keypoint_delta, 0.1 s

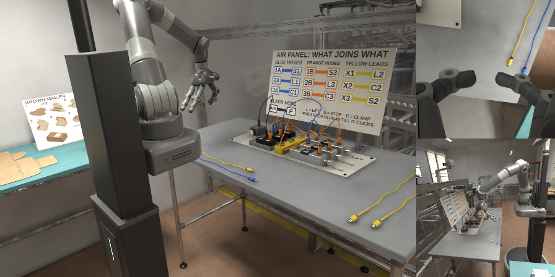R -32 317 1426, 4 100 4, -75 6 -66, 27, tips 0 -26 158, 30 123 159, 0 25 161, -30 125 157. Base. Camera 521, -3 32 95, 100 8 0

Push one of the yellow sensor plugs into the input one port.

R474542497499502498490499494t500500500i500503497m500500500r500500500 B500500500
